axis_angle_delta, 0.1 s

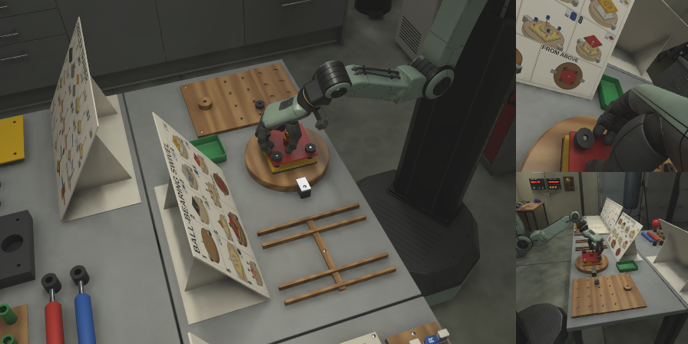R 527 -231 76, 0 0 -100, 50 -87 0, 32, tips 19 31 149, 31 83 150, 8 80 149, -13 49 80. Base. Camera 1275 382 1071, -49 -45 -75, -67 75 -2

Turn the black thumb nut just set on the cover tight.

position: 3.2 -0.1 0.0; rotation: -0.35 0.75 -0.56 0.4; gripper: 3.0; thumb: 0.0 0.0 0.0; index: 0.0 -0.2 -0.1; middle: 0.0 0.1 0.0; ring: 0.0 0.0 0.0
base: 0.0 0.0 0.0
